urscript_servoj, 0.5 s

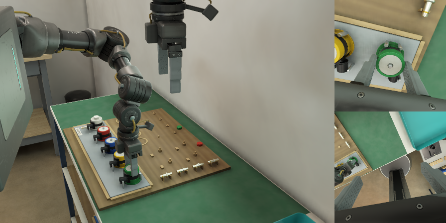R joints 151 -4 -135 103 -29 50 -160, 456 -30 1308, 0 0 -100, 0 -100 0, 110. L joints 74 41 -110 117 -68 -25 -1, 385 268 891, 1 1 -100, 25 -97 0, 49. Torso joints 871. Base. Camera 317 -689 1539, 18 89 -42, 98 -21 -1
servoj([2.6326, -0.0611, -2.3498, 1.7964, -0.5004, 0.8701, -2.7956]) # right
rq_move(0) # right
servoj([1.2959, 0.7084, -1.9211, 2.0463, -1.1834, -0.4346, -0.0262]) # left
rq_move(142) # left
set_torso([0.871])
set_base([0.000, 0.000, 0.0000])

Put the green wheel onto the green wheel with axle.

servoj([2.6312, -0.0619, -2.3508, 1.7945, -0.5004, 0.8708, -2.7966]) # right
servoj([1.2871, 0.7017, -1.9276, 2.0342, -1.1761, -0.4459, -0.0245]) # left
rq_move(119) # left
set_base([0.000, 0.000, 0.0004])
